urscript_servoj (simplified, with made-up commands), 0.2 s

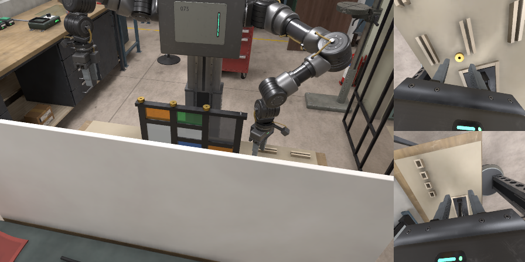R joints 129 57 -123 127 -78 17 67, 410 -380 1184, 0 0 -100, -100 0 0, 41. L joints 89 39 -124 112 -57 -13 36, 433 291 934, 0 0 -100, 84 -55 0, 46. Torso joints 885. Base. Camera 1343 161 1722, -78 -11 -62, -15 99 1
right: servoj([2.2552, 0.9909, -2.1418, 2.2249, -1.3698, 0.2943, 1.1618])
right: rq_move(160)
left: servoj([1.5525, 0.6866, -2.1709, 1.9554, -0.9977, -0.2289, 0.6255])
left: rq_move(148)
set_torso([0.885])
set_base([0.000, 0.000, 0.0000])

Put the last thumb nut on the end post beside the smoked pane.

right: servoj([2.2547, 0.9906, -2.1420, 2.2239, -1.3697, 0.2943, 1.1610])
left: servoj([1.5535, 0.6840, -2.1714, 1.9581, -1.0008, -0.2330, 0.6317])
set_base([0.000, 0.000, -0.0001])
